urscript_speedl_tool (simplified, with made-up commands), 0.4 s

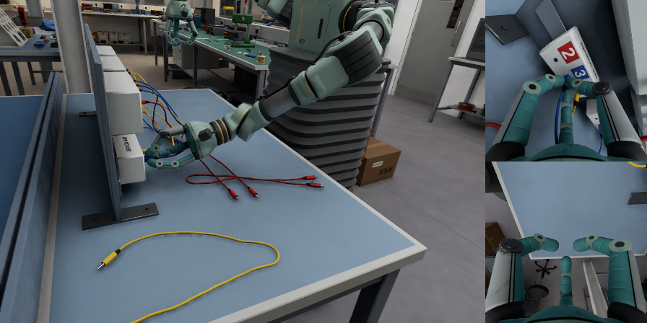R -222 154 1208, 0 100 0, -99 0 12, 26, tips 0 -21 132, 18 10 132, -18 11 133. L -180 322 622, -87 27 -40, -25 -96 -10, 8, tips 0 9 145, 11 -5 147, -13 -7 146. Base. Camera 384, 4 46 89, 100 -8 0

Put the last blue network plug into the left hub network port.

right: speedl(in_tool([-0.001, -0.001, -0.001, 0.00, 0.00, 0.00]), a=5)
right: rq_move(209)
right: set_thumb([0.000, 0.000, 0.000])
right: set_index([0.000, 0.000, 0.000])
right: set_middle([0.000, 0.000, 0.000])
left: speedl(in_tool([0.001, -0.002, -0.007, 0.00, 0.00, 0.00]), a=5)
left: rq_move(255)
left: set_thumb([0.000, 0.000, 0.000])
left: set_index([0.000, 0.000, 0.000])
left: set_middle([0.000, 0.000, 0.000])
set_base([0.001, 0.000, -0.002])
